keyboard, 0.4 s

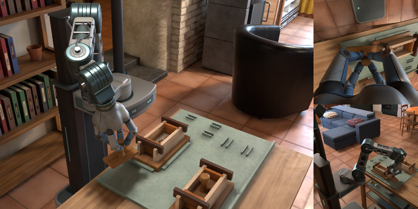R -103 662 866, 20 96 18, 98 -19 -4, 21, tips 0 -20 156, 20 0 156, 0 20 157, -20 0 157. Base. Camera 803, 1 51 86, 100 -2 0

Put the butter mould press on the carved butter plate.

> d51 r54 w45 k1 q5 j1 x15 thumb 0 6 -5 index -8 0 -8 middle 0 -9 -8 ring 8 0 -8
